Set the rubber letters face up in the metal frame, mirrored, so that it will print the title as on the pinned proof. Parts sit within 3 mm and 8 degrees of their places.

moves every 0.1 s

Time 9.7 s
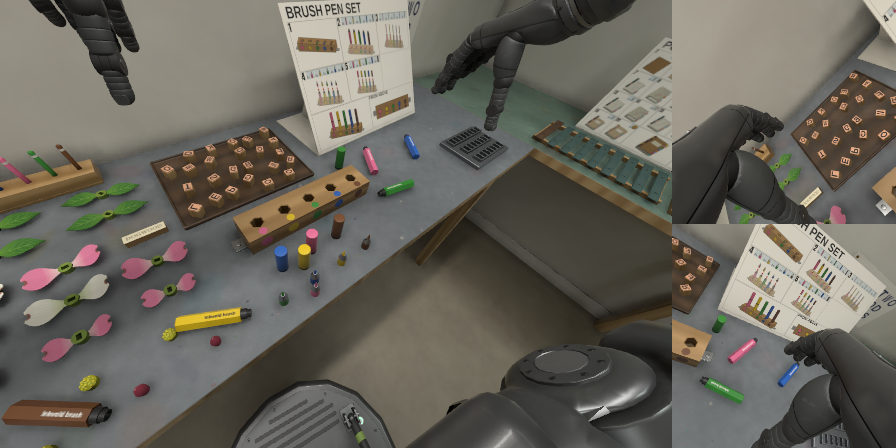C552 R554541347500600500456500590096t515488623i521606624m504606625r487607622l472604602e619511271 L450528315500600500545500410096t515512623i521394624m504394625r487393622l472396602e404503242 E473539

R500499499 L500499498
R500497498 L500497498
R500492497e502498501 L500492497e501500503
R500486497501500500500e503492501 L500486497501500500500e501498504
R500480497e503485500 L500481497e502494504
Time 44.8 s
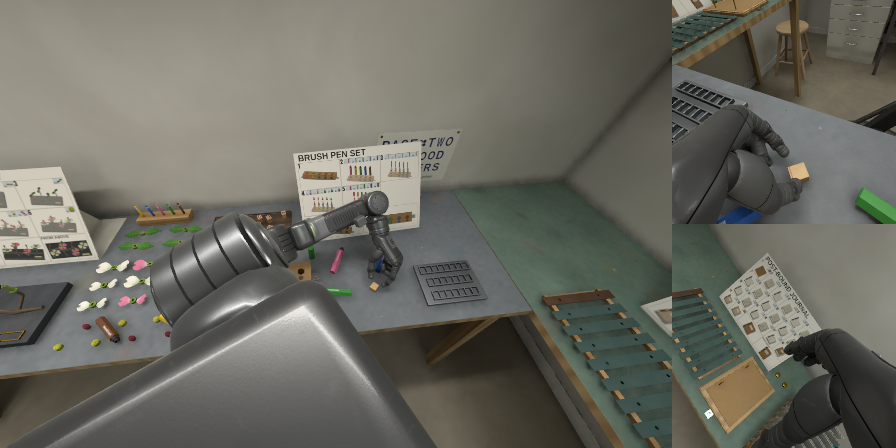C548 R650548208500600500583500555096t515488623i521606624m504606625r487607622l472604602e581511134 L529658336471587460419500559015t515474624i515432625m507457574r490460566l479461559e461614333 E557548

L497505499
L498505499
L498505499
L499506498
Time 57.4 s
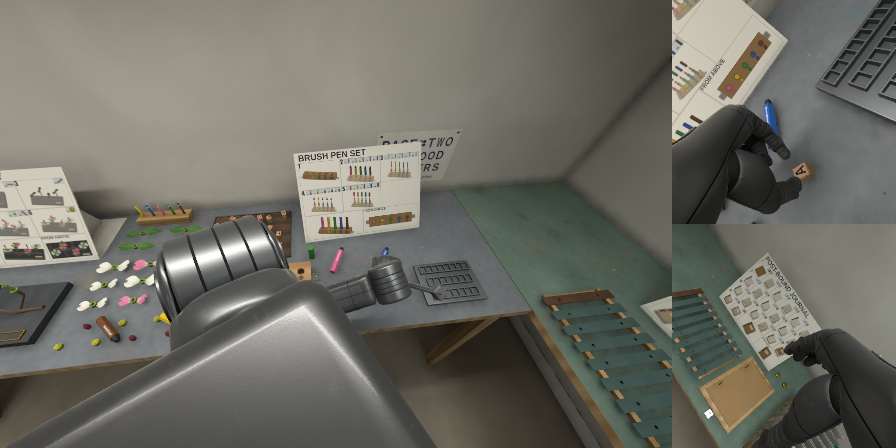C548 R650548208500600500583500555096t515488623i521606624m504606625r487607622l472604602e581512135 L535655331499600500473500404012t515472624i515435625m506457574r490460566l478461559e454631296 E557548

L500511500
L500516500
L500516501
L500513501
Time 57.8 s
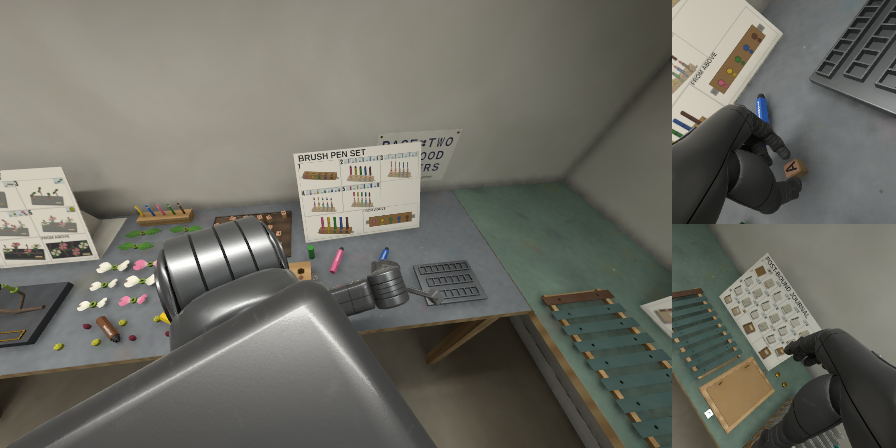C548 R650548208500600500583500555096t515488623i521606624m504606625r487607622l472604602e581512135 L535660331499600500473500404012t515472624i515435625m506457574r490460566l478461559e452631294 E557548

L500509501
L500505501
hold
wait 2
Lt500495500i500504500
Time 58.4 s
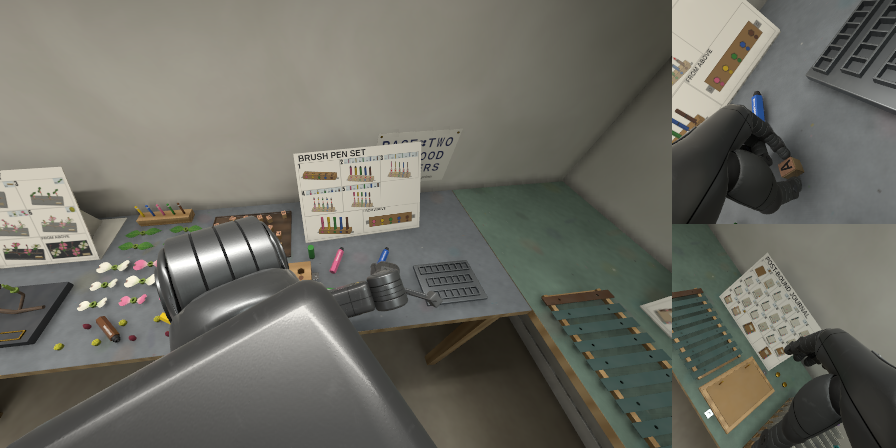C548 R650548208500600500583500555096t515488623i521606624m504606625r487607622l472604602e581512135 L535662331500600500473500404012t515472624i515435625m506457574r490460566l478461559e452631294 E557548

hold
Li500504500
L499500501500501500500t500496500i500504500
Li500505500
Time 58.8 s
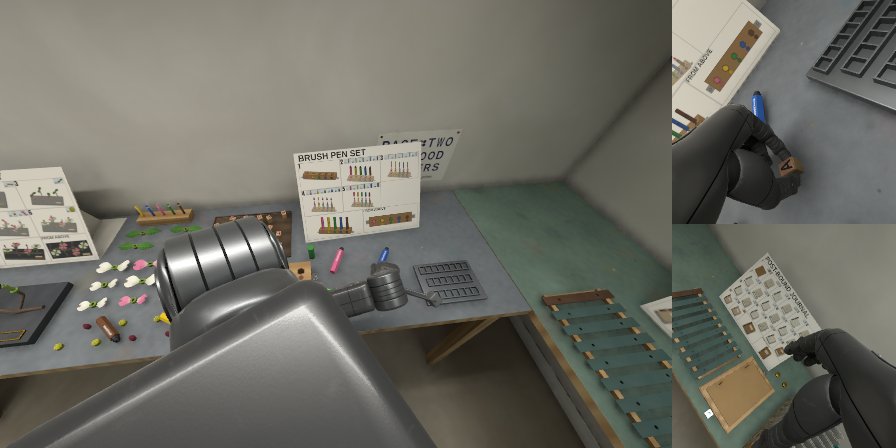C548 R650548208500600500583500555096t515488623i521606624m504606625r487607622l472604602e581512135 L535662331500600500473500404005t515468624i515439626m506457574r490460566l478461559e452631294 E557548

L500498501t501495498i501506498
L500489501t502483494i503518493m500500497r500500498l501500498
L502477501t504471487i506528486r500500497
L509462504500503499500t504469486i506529485m500500497r500500497l501500497e517501514
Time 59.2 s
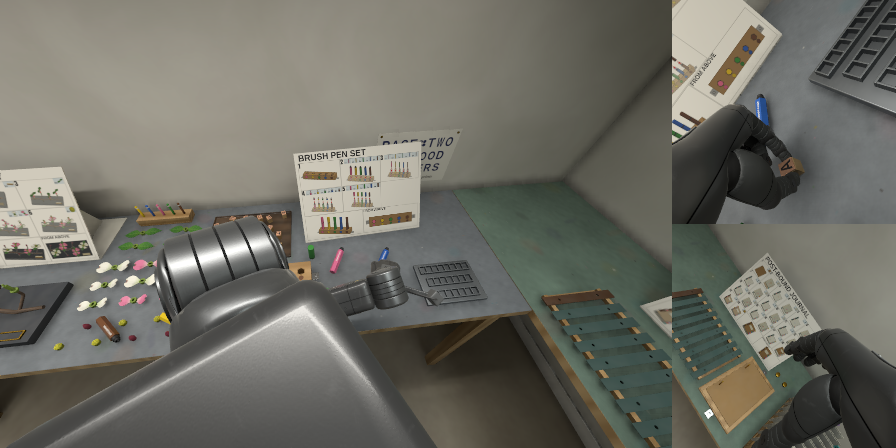C548 R650548208500600500583500555096t515488623i521606624m504606625r487607622l472604602e581512135 L535659331500600500473500404003t515466624i516441625m506456572r490460564l479461558e453631294 E557548

L520454508500507500500t504468486i506530485m500500497r500500497e529501524
L537458514500513500500t504469486m500500497r500500497l501500498
L552470518500518501500m500500497r500500497l500500498
L563484522500523501500i506530484m500500497r500500497l500500498
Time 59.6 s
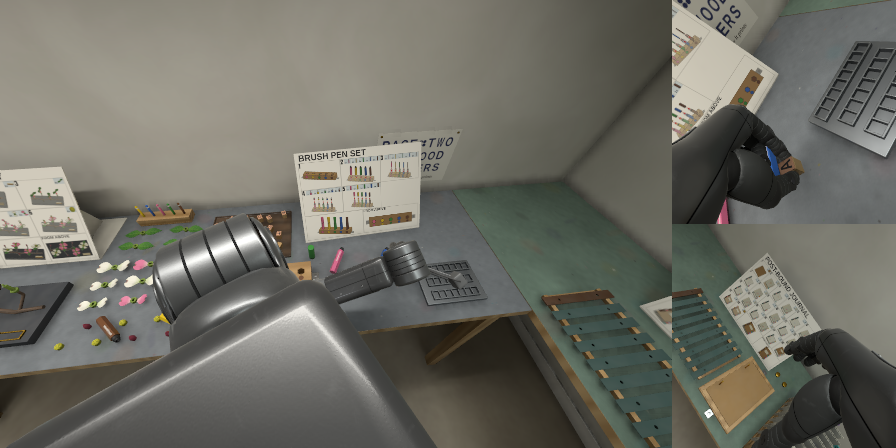C548 R650548208500600500583500555096t515488623i521606624m504606625r487607622l472604602e581512135 L548643335500600500458500409002t515466624i516441625m507456568r490460561l479461555e467631305 E557548

L566493523500526500500
L566498523500530500500m500500497r500499497l500499498
L565501522500533499500
L561504521500535499500
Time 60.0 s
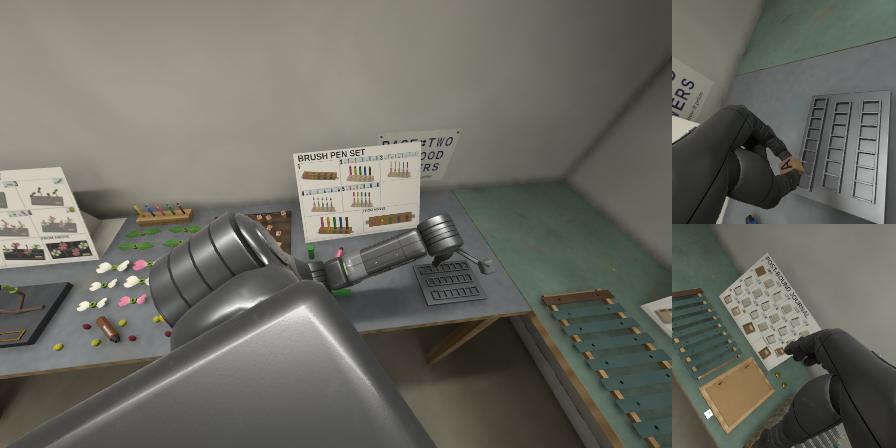C548 R650548208500600500583500555096t515488623i521606624m504606625r487607622l472604602e581512134 L573642343498600501427499432002t515466624i516441625m507456565r490459557l479460552e484625317 E557548

L557509520500536499500m500499498r500499499l500499499
L547516516500535499500
L537522513500532499500
L521524509500525498500r499499499l500499499
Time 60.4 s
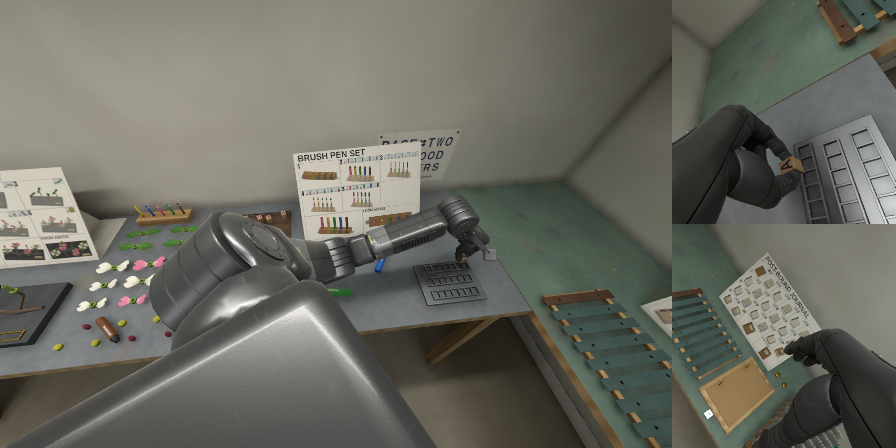C548 R650548208500600500583500555096t515488623i521606624m504606625r487607622l472604602e580512134 L592647350498600501404498472003t515466624i516441625m507455563r490459557l478459552e495616326 E557548

L510520505500518498500
L501513502
L499505500500504499500
L498501500
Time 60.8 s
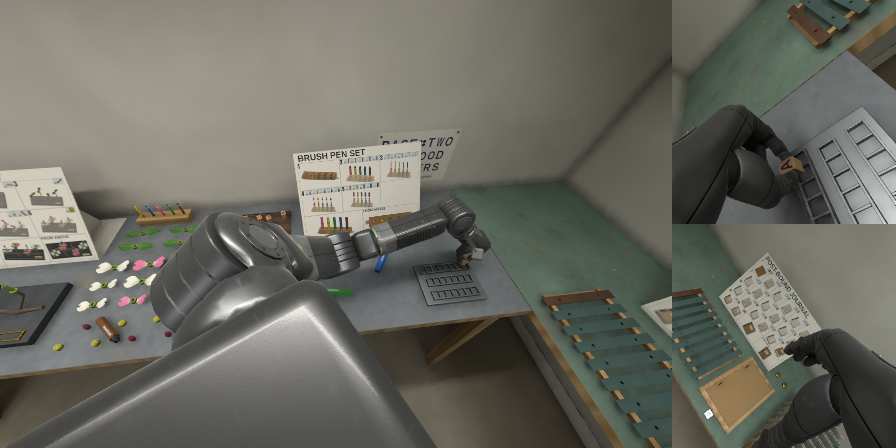C548 R650548208500600500583500555096t515488623i521606624m504606625r487607622l472604602e581512134 L595652351499600502401500488003t515466624i516441625m507455563r490458556l478458551e497614328 E557548

hold
hold
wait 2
L498499499
hold
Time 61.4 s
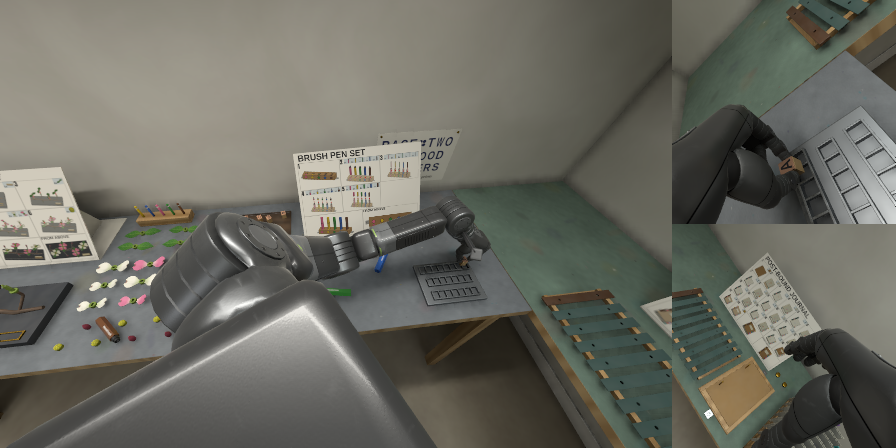C548 R650548208500600500583500555096t515488623i521606624m504606625r487607622l472604602e581512134 L595653351500600502401500488003t515466624i516441625m507455563r490458556l478458551e497614328 E557548

hold
hold
L498501501499499498500
L497504501499498496500
L497508501499498496500
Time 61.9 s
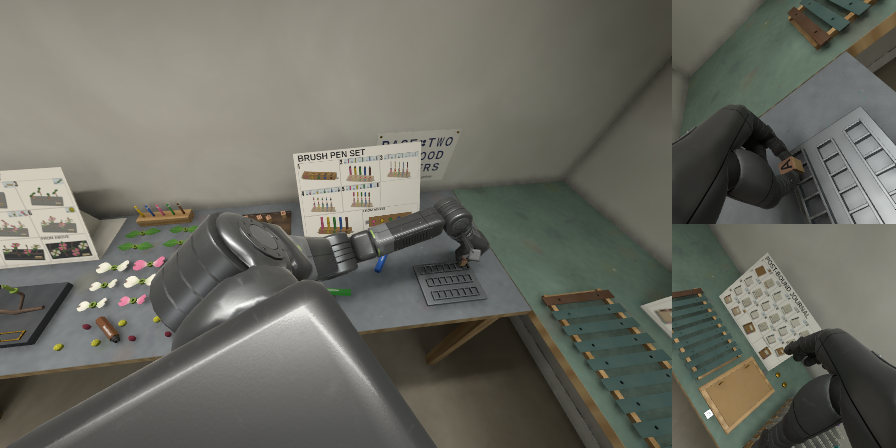C548 R650548208500600500583500555096t515488623i521606624m504606625r487607622l472604602e580512134 L595653351502600501401502487003t515466624i516441625m507455563r490458556l478458551e495615327 E557548

L498509500
L499507500
hold
hold
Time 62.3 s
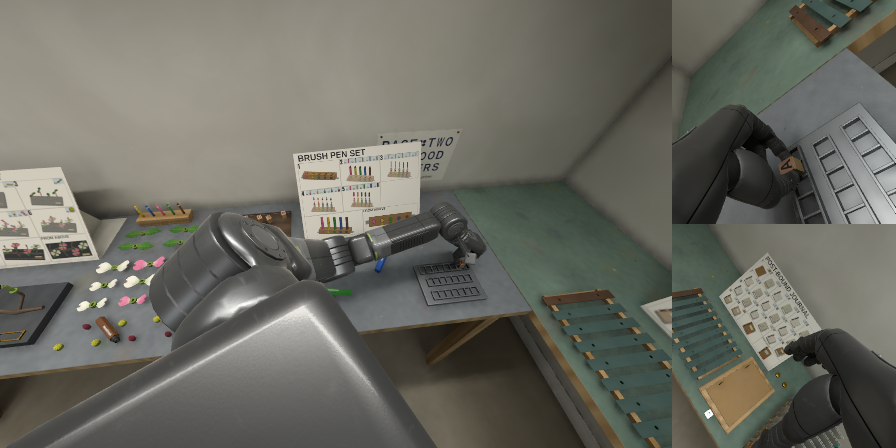C548 R650548208500600500583500555096t515488623i521606624m504606625r487607622l472604602e581512134 L595656351504600501401504486003t515466624i516441625m507455563r490458556l478458551e495616326 E557548

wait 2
L499500500
L499501500
L499503500
L499505501
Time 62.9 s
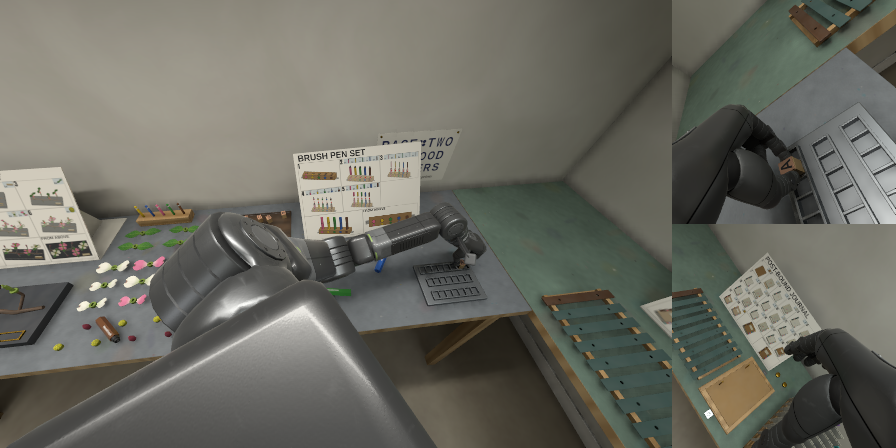C548 R650548208500600500583500555096t515488623i521606624m504606625r487607622l472604602e581512134 L595657350504600501401504486003t515466624i516441625m507455563r490458556l478458551e495616326 E557548

L499506501
L499506500
L499504500
hold
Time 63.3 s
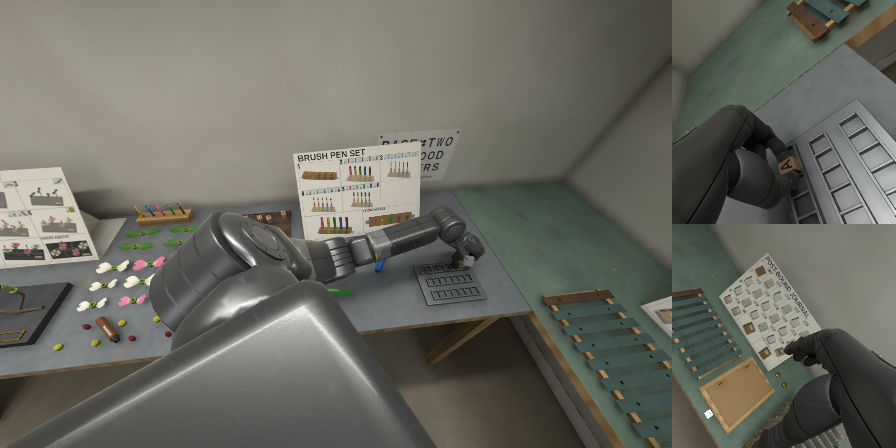C548 R650548208500600500583500555096t515488623i521606624m504606625r487607622l472604602e581512134 L595659351504600501401504486003t515466624i516441625m507455563r490458556l478458551e495617326 E557548

hold
Lt503478491i504522490r500499500
Lt501493498i501507498r500499500
Lt500501500i500499500r500501500
Lt500501500i500499500r500501500
Lt500502500i500499500
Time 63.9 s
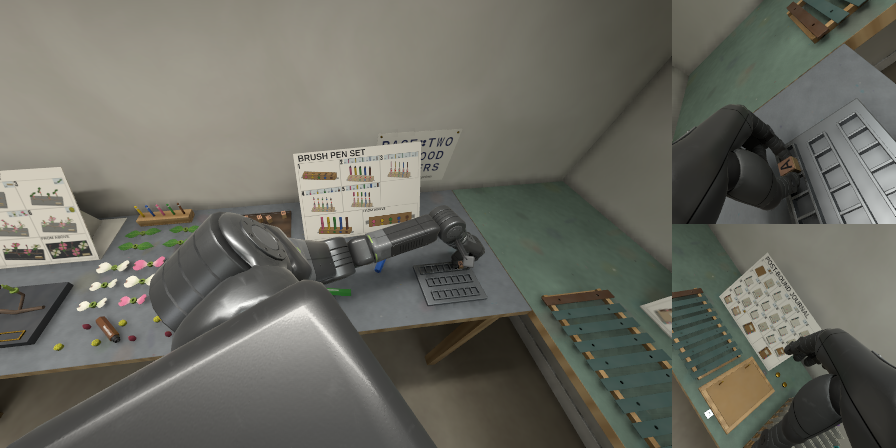C548 R650548208500600500583500555096t515488623i521606624m504606625r487607622l472604602e581512134 L595659351504600501401504486006t515467624i516439625m507455563r490458556l478458551e495617326 E557548

Lt500502500i500498500
Lt500504500i500497500
Li500496500
hold
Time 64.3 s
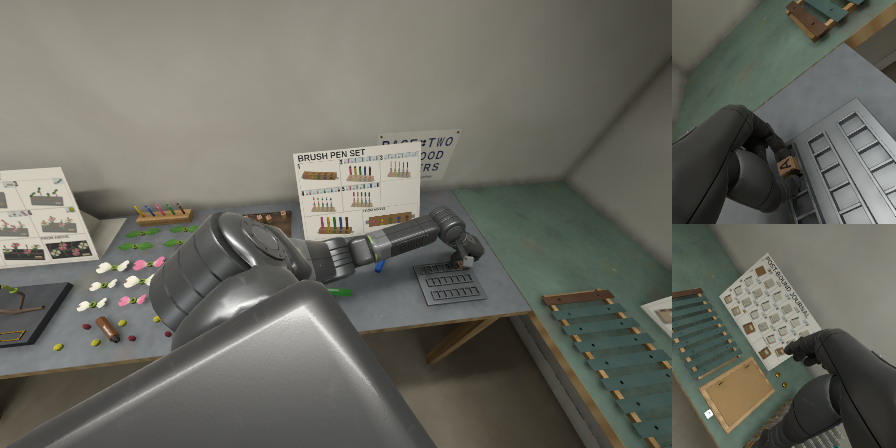C548 R650548208500600500583500555096t515488623i521606624m504606625r487607622l472604602e581512134 L595660351503600501401504486011t515471624i516436625m507455563r490458556l478458551e495617326 E557548

Li500499500m500500502r500500502l500501501
L499496500m500501506r500500504l500502504
L499486500501500500500m500502507r500501503l501503504
L498472501502501500500i499500500m500501506r500501506l501501505
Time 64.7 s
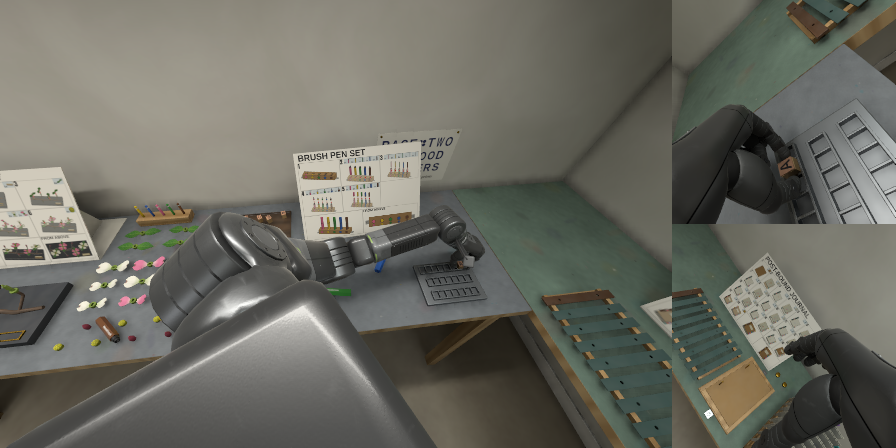C548 R650548208500600500583500555096t515488623i521606624m504606625r487607622l472604602e581512134 L595658350503600501401503486011t515472624i516435625m507457568r490459559l478460554e495617326 E557548

L495453503504502500500m499499504r500500504
L488441505505503501500m500500502r500500504l501500503
L476437510507504501500m500500502l500500502
L462445516507505501500m500500502r500500502l500500502
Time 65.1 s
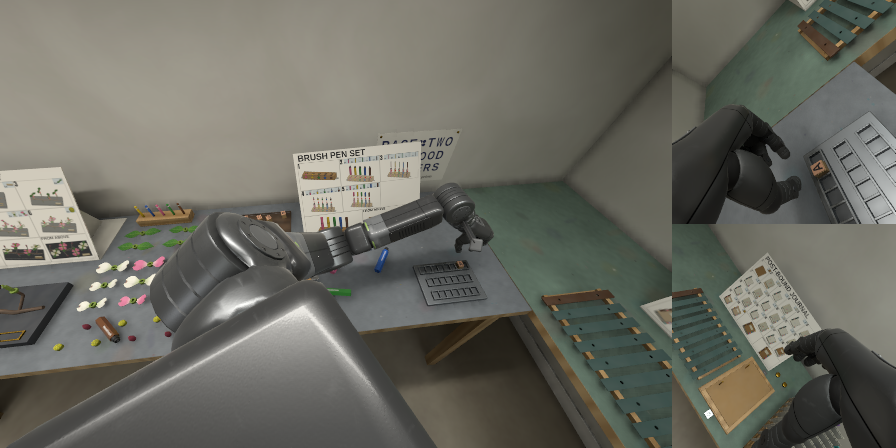C548 R650548208500600500583500555096t515488623i521606624m504606625r487607622l472604602e580512134 L592641352503600507401504489011t515472624i515434625m506457572r490459564l479461558e492613332 E557548

L448459523507505501500r500500502
L439475527507505502500
L433489529507505502500m500500501
L432497530507505501500
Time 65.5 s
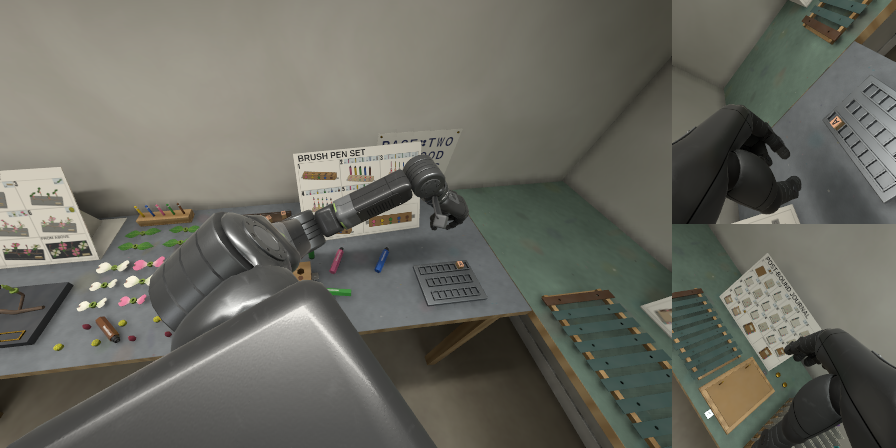C548 R650548208500600500583500555096t515488623i521606624m504606625r487607622l472604602e581512134 L569626362502598518400503497011t515472624i515434625m506457574r490459566l478461559e474609340 E557548

L430500529507505501500
L429501527507505501500
L429500523507504501500e427477495
L428500519508504500500e430481484
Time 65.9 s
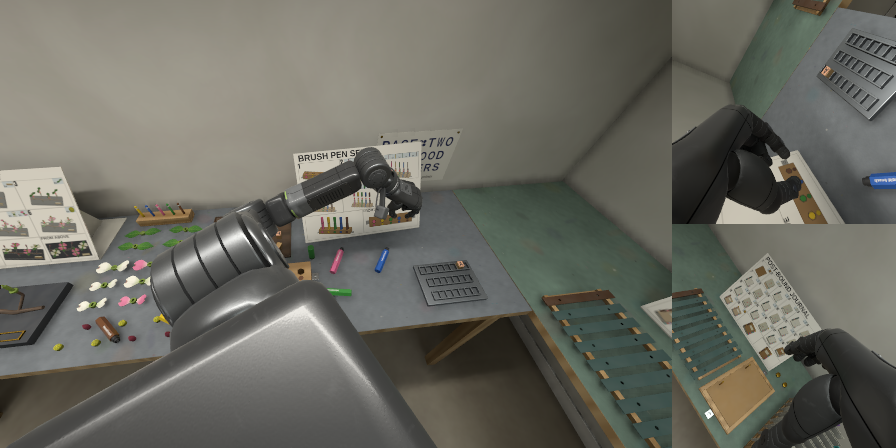C548 R650548208500600500583500555096t515488623i521606624m504606625r487607622l472604602e581512134 L542627373503596527400503503011t515472624i515434625m507457574r490459566l478461559e446601341 E557548

L429499513508505500500e440495470
L427500509508505501500e446501460
L426501504507504501500e451504452
L426501500507504501500e455503447
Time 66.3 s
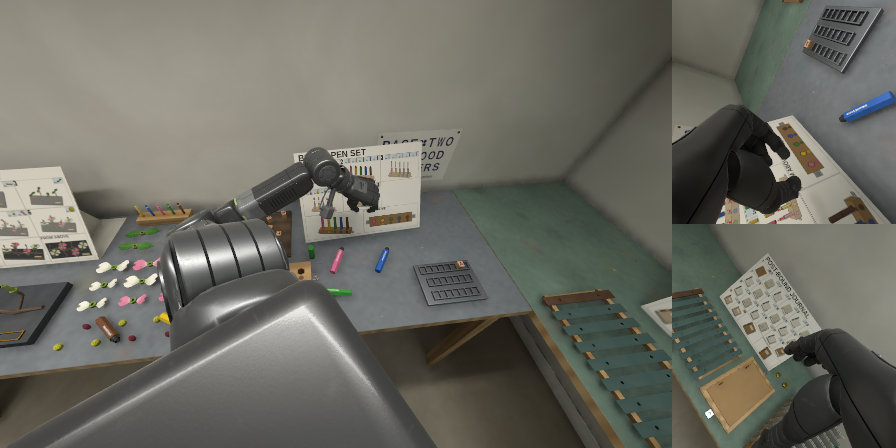C548 R650548208500600500583500555096t515488623i521606624m504606625r487607622l472604602e581512134 L515626377506593537401503510011t515472624i515434625m507457574r490459566l478461559e424600327 E557548

L425502495507504500500
L425502492508505500500
L427502488507504500500
L427503485507504501500
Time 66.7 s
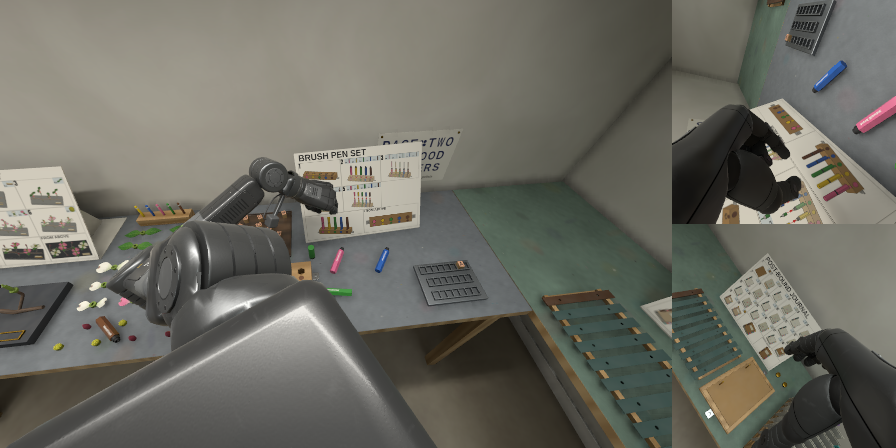C548 R650548208500600500583500555096t515488623i521606624m504606625r487607622l472604602e581512134 L487626374510588546401502517011t515472624i515434625m507457574r490459566l478461559e410601303 E557548

L427506484507504500500
L430512484507504500500
L436527486507504499500
L445542487507504499500
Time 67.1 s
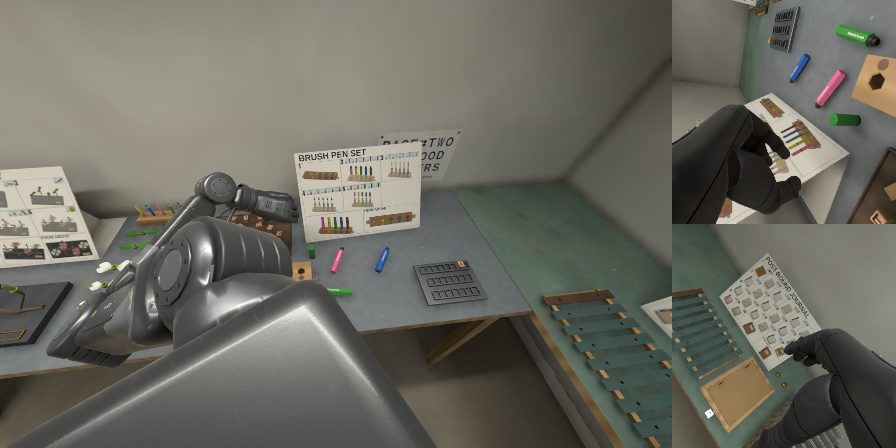C548 R650548208500600500583500555096t515488623i521606624m504606625r487607622l472604602e582511135 L460630369513583555403501522011t515472624i515434625m507457574r490459566l478461559e406600280 E557548

L461556491507504499500
L476559494506504499500
L488552497505503500500
L495537498503502500500
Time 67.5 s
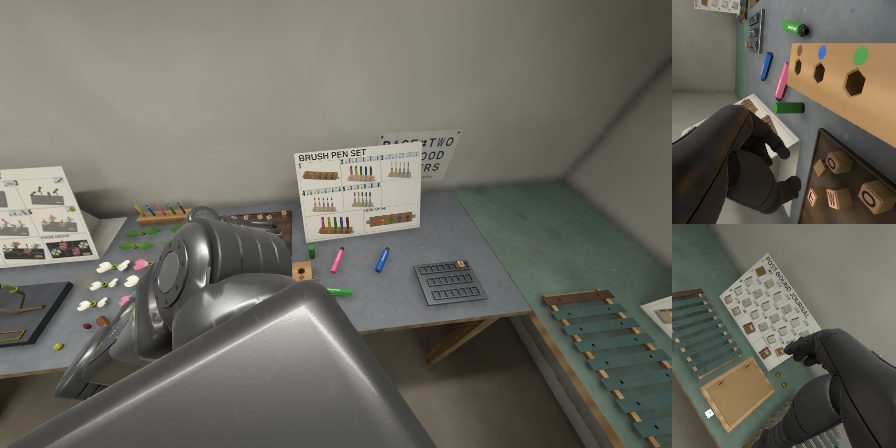C548 R650548208500600500583500555096t515488623i521606624m504606625r487607622l472604602e582511135 L448651366518577561404501528011t515472624i515434625m507457574r490459566l478461559e412607271 E557548

L499519500
hold
hold
hold
hold
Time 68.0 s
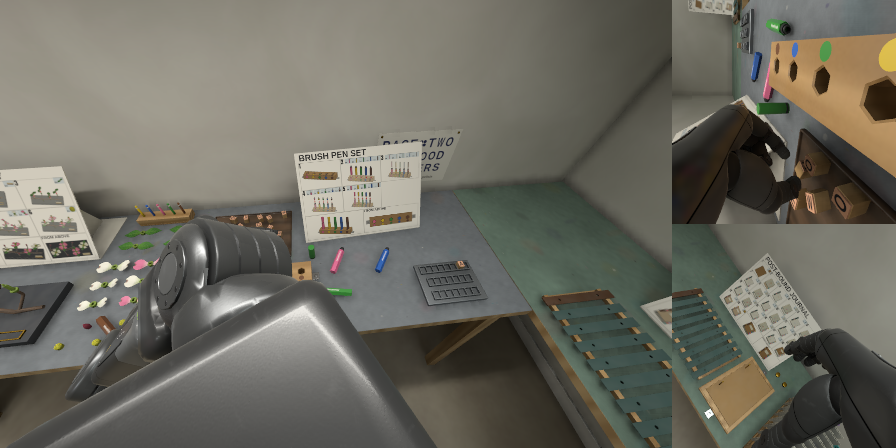C548 R650548208500600500583500555096t515488623i521606624m504606625r487607622l472604602e582511135 L448656366518577561404500528011t515472624i515434625m507457574r490459566l478461559e414609271 E557548

hold
L502499501
hold
L502499501
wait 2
L501500501
L501501502
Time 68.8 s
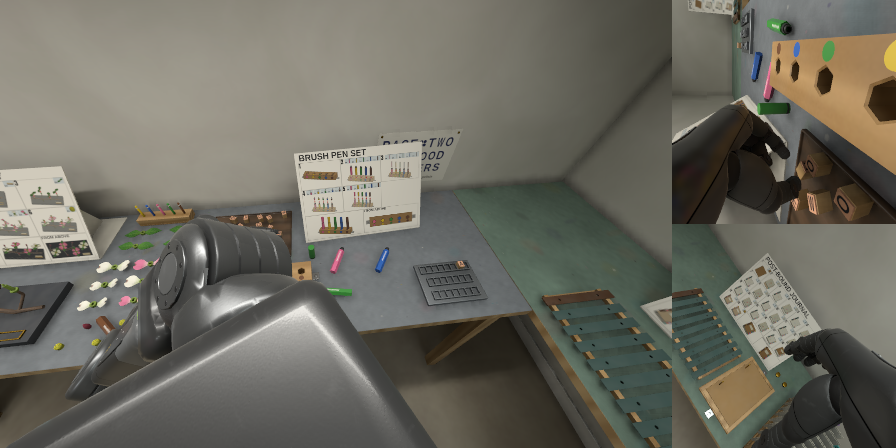C548 R650548208500600500583500555096t515488623i521606624m504606625r487607622l472604602e582511135 L448655366518577561404500528011t515472624i515434625m507457574r490459566l478461559e414609271 E557548

L501504502
L501505503
L501506503
L501506503
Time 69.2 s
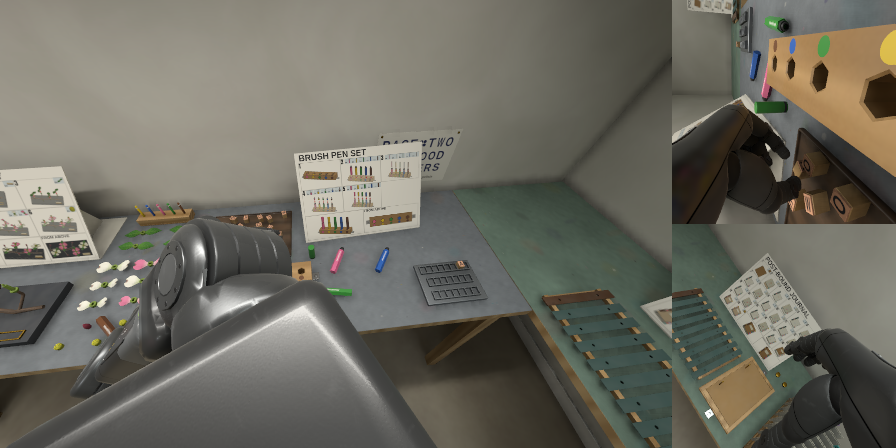C548 R650548208500600500583500555096t515488623i521606624m504606625r487607622l472604602e582511135 L449657367518577562404500528011t515472624i515434625m507457574r490459566l478461559e414610272 E557548

L501506502
L502506502
L502505503
L501506503
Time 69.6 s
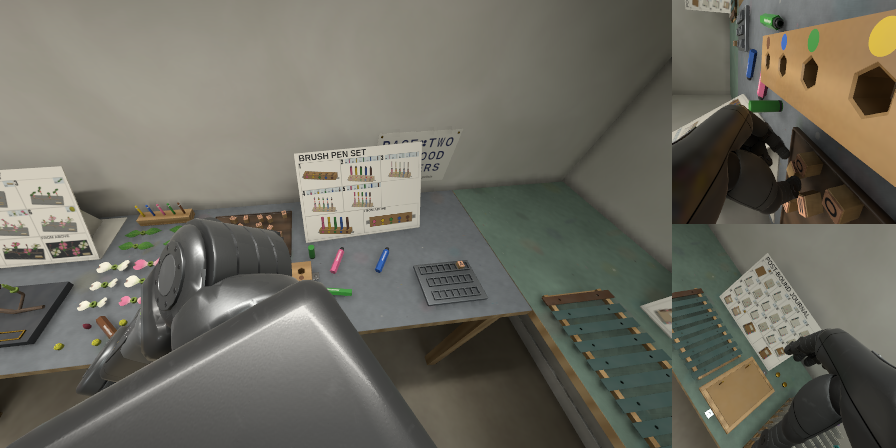C548 R650548208500600500583500555096t515488623i521606624m504606625r487607622l472604602e582511135 L449660367518577561404500528011t515472624i515434625m507457574r490459566l478461559e415611273 E557548

L501505503
L501505502
L501504502
L501503502
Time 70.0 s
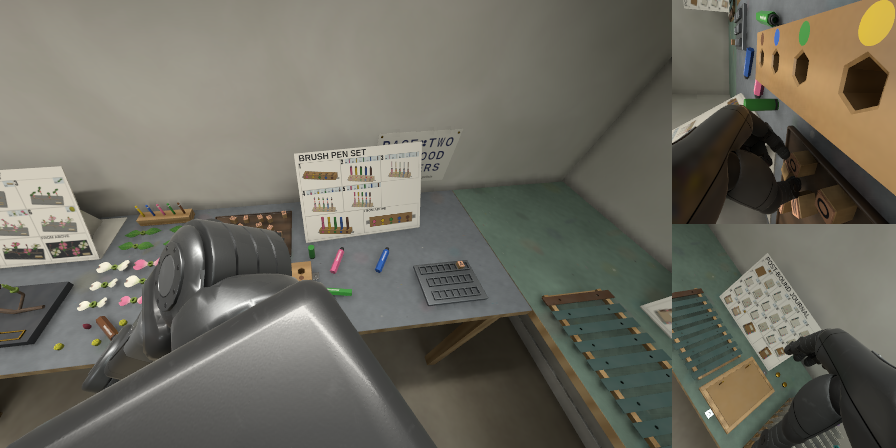C548 R650548208500600500583500555096t515488623i521606624m504606625r487607622l472604602e582511135 L449662368518577561404500528011t515472624i515434625m507457574r490459566l478461559e416611273 E557548

hold
L501500501
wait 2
Lt500497501i500505500
hold
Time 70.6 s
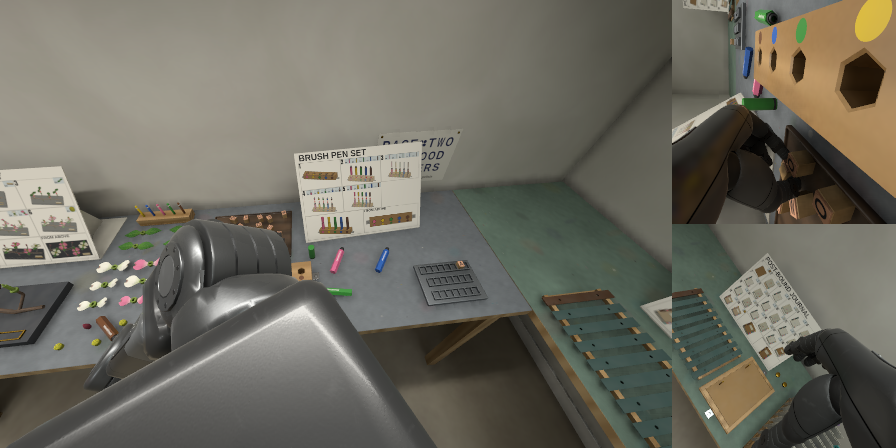C548 R650548208500600500583500555096t515488623i521606624m504606625r487607622l472604602e582511135 L449662368518577561404500528009t515471624i515437626m507457574r490459566l478461559e416612274 E557548

Lt501496500i501506500
Lt500495500i501506500
Lt500495500i501506500
Lt501495498i501505498
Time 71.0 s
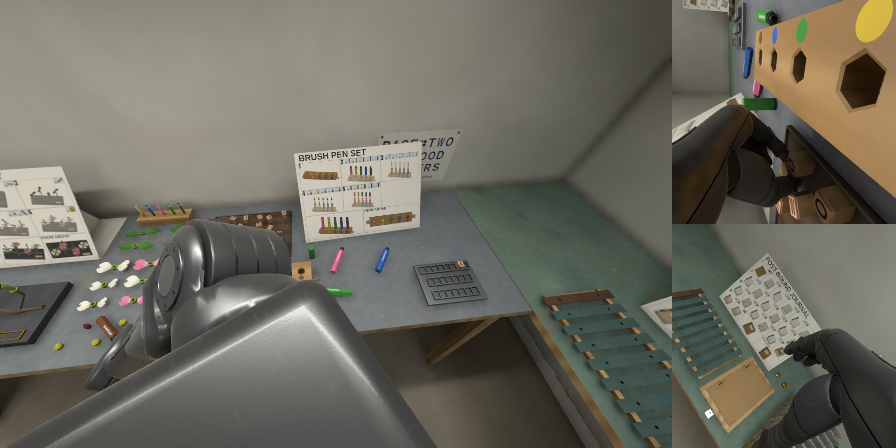C548 R650548208500600500583500555096t515488623i521606624m504606625r487607622l472604602e582511135 L449662368518577562404500528005t515468625i516441626m507457574r490459566l478461559e416612274 E557548

Lt502488496i502511495m500500497r500500497l501500498
Lt502482494i503517493
L500495500t501483494m500500497r500500497l501500497
L500485500m500500497r500500497
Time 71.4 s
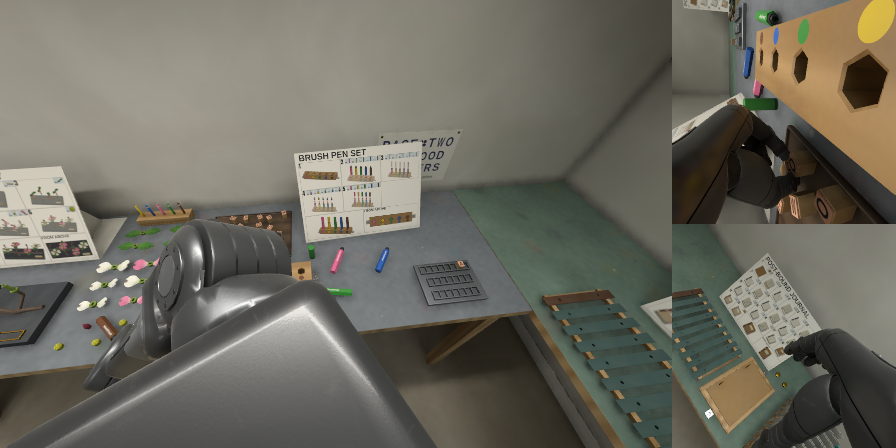C548 R650548208500600500583500555096t515488623i521606624m504606625r487607622l472604602e582511135 L449661368518577561404500528003t515467624i517441625m507456571r490459563l479461557e416611274 E557548

L501476501496498501500m500500497l501500498
L502473503488494503500t502484495m500500497r500500497l500500498
L503476504479489505500
L502480505473485506500m500500497r500499497l500500498
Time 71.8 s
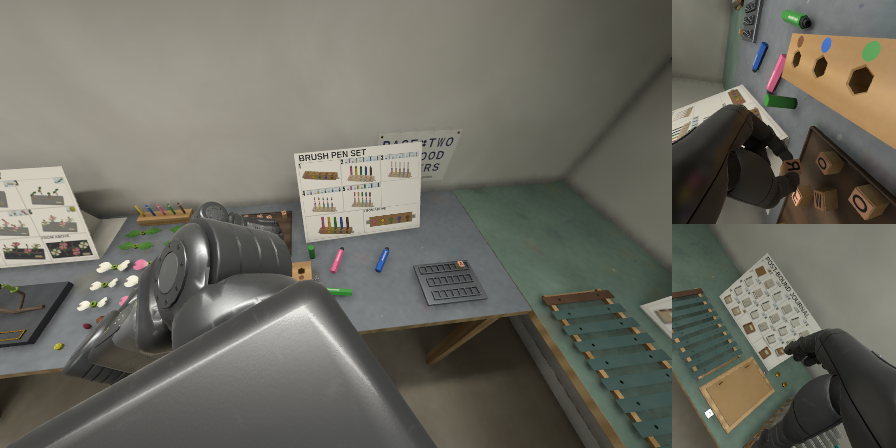C548 R650548208500600500583500555096t515488623i521606624m504606625r487607622l472604602e582511135 L449652368509588548402500519003t515467624i517441625m507456568r490459560l479461554e411606277 E557548

L503481506469483505500
L503482507467483503500t503484495m500500497r500499497l500499498
L502481508467483501500
L501481510467483499500m500499498r500499498
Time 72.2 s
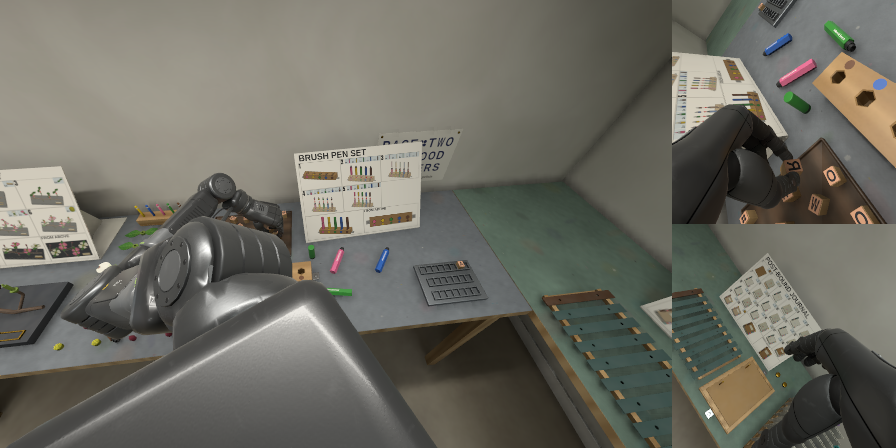C548 R650548208500600500583500555096t515488623i521606624m504606625r487607622l472604602e582511135 L449646369500600507400500496003t515467624i517441625m507456564r490458557l478460552e405598293 E557548

L502484513467482497500m500499498l500499499
L504493518467482495500
L504506519469483494500
L502519517471484493500
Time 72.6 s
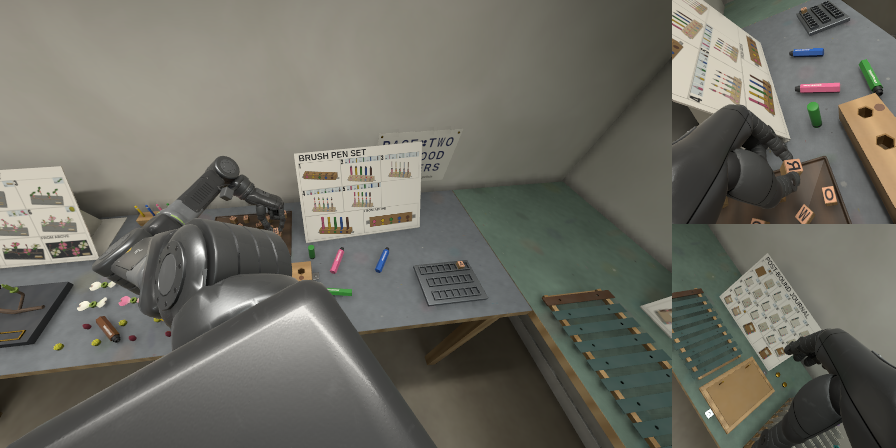C548 R650548208500600500583500555096t515488623i521606624m504606625r487607622l472604602e582511135 L450644373508595470403501476004t515467624i517441625m507455563r490458556l478459551e408593311 E557548

L500526511476486493500
L500526505482489494500
L500519502489493496500
L500510500
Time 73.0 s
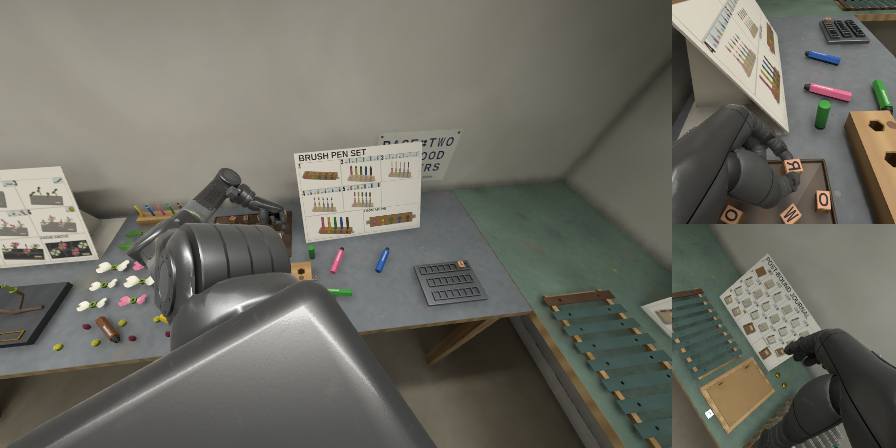C548 R650547208500600500583500555096t515488623i521606624m504606625r487607622l472604602e582512134 L451653375523582447408500460004t515467624i517441625m507455563r490458556l478459551e415596319 E557548

hold
hold
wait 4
L502500500
hold
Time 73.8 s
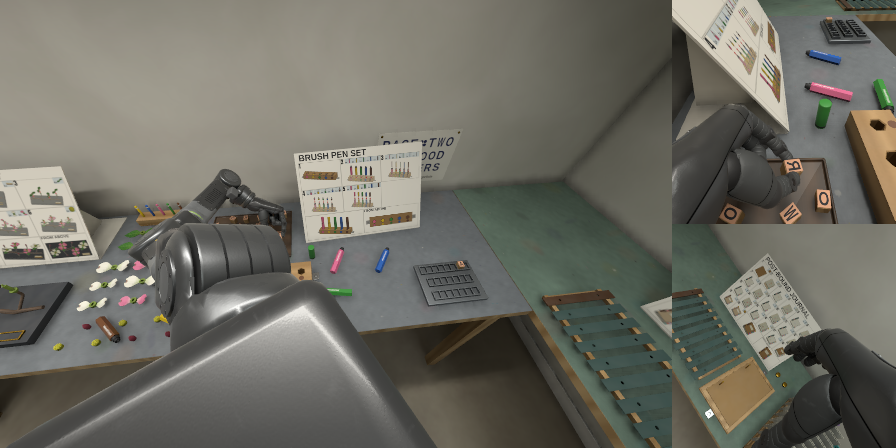C548 R650548208500600500583500555096t515488623i521606624m504606625r487607622l472604602e582511134 L451653375523582448408500460004t515467624i517441625m507455563r490458556l478459551e416597320 E557548

hold
L501499500
hold
Lt504484495r499499500l500499500
L501500500
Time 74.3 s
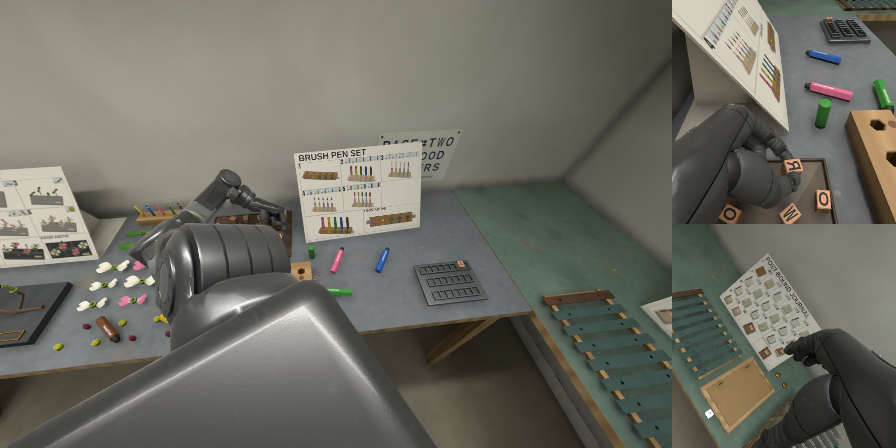C548 R650548208500600500583500555096t515488623i521606624m504606625r487607622l472604602e582511134 L451654375523582448408500460004t516467624i517441625m507455563r490457556l478458551e416597319 E557548

L501502500499500500500
L501504500
L502505500
L501505500
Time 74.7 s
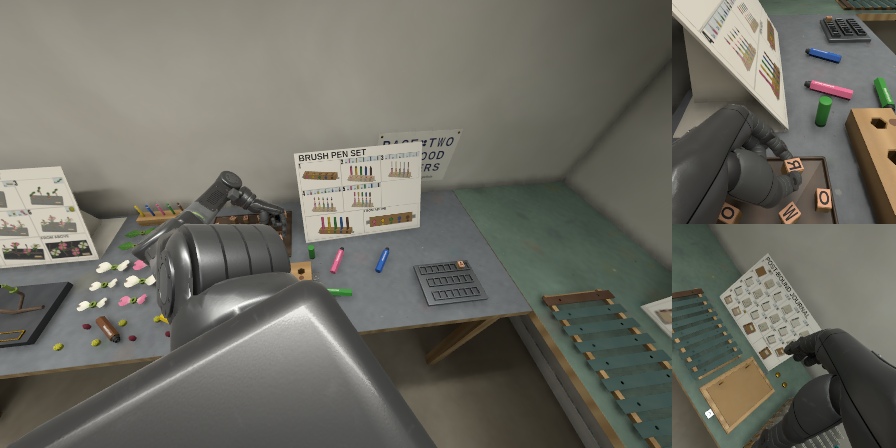C548 R650548208500600500583500555096t515488623i521606624m504606625r487607622l472604602e582511134 L451655375523582447408500460004t517467624i517441625m507455563r490457556l478458551e417597320 E557548

L501506500
L501506500
L501506500
L501506500t501484495
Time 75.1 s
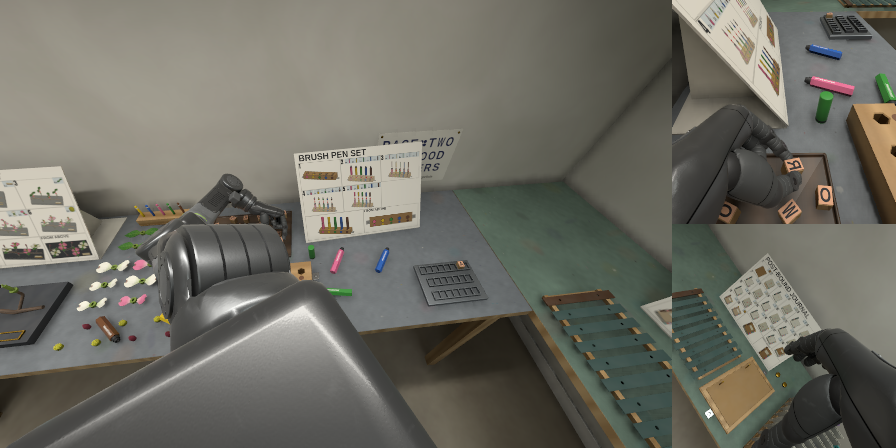C548 R650548208500600500583500555096t515488623i521606624m504606625r487607622l472604602e582511134 L451658375523582447408500460004t517467624i517441625m507455563r490457556l478458551e418598321 E557548

L501506500
L501506500
L501506500
L501505500
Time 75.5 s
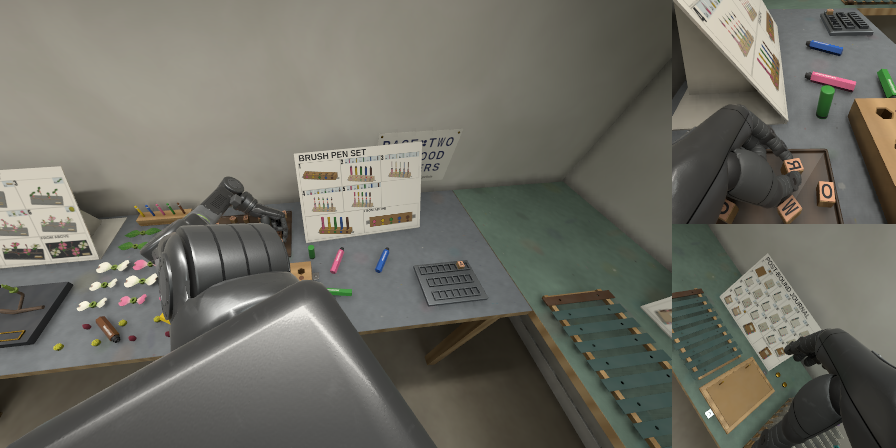C548 R650548208500600500583500555096t515488623i521606624m504606625r487607622l472604602e581511134 L451661375523582447408500460004t517467624i517441625m507455563r490457556l478458551e419599321 E557548

L501503500
L501501500
hold
hold
